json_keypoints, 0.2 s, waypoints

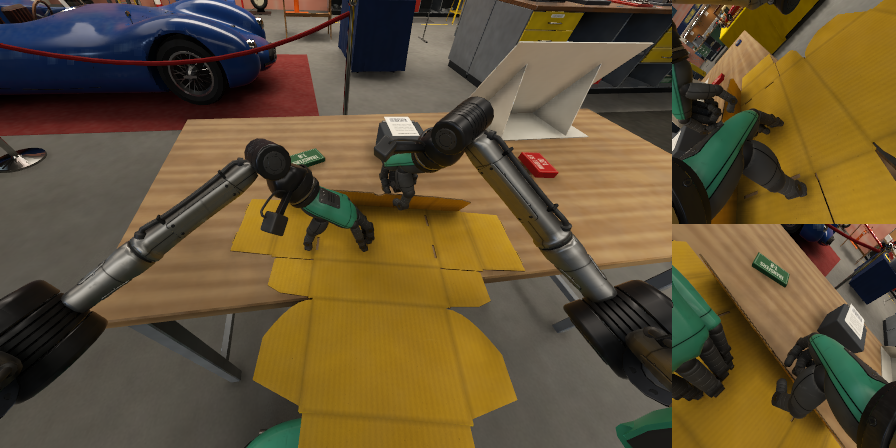R 543 -201 834, -13 -2 -99, 98 16 -13, 11, tips 17 29 106, 17 66 108, 6 44 75, -10 40 66, -21 40 59. L 470 -68 795, 1 0 -100, 11 99 0, 96, tips 17 8 123, 21 -106 124, 2 -116 124, -13 -107 122, -28 -104 102. Base. Head -9 35. Camera 187 -12 1192, 64 -12 -76, -15 -99 4
{"right": {"points": [558.5, -199.1, 952.5, 527.5, -203.6, 835.6, 557.6, -198.7, 831.5], "thumb": [17.2, 29.1, 106.4], "index": [17.3, 65.8, 107.9], "middle": [6.4, 43.9, 74.8], "ring": [-9.7, 40.2, 66.2], "little": [-21.5, 39.5, 59.4]}, "left": {"points": [468.9, -67.6, 914.6, 476.7, -10.4, 794.5, 464.2, -125.8, 794.8], "thumb": [16.6, 7.5, 123.3], "index": [21.1, -105.8, 124.2], "middle": [1.9, -116.1, 124.0], "ring": [-12.5, -106.9, 121.6], "little": [-28.1, -104.4, 102.2]}, "base": [0.0, 0.0, 0.000], "head": [-0.150, 0.619]}

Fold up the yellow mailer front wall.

{"right": {"points": [560.3, -199.8, 950.0, 529.1, -204.2, 833.2, 558.9, -199.3, 829.0], "index": [17.4, 65.0, 107.3], "middle": [6.3, 43.6, 74.3], "ring": [-9.7, 40.6, 66.1], "little": [-21.3, 39.8, 58.7]}, "left": {"points": [470.6, -68.6, 898.5, 476.8, -8.2, 779.8, 464.5, -123.5, 777.2], "thumb": [15.6, 8.0, 123.3], "index": [21.1, -105.7, 124.2], "middle": [3.0, -110.3, 125.9]}}
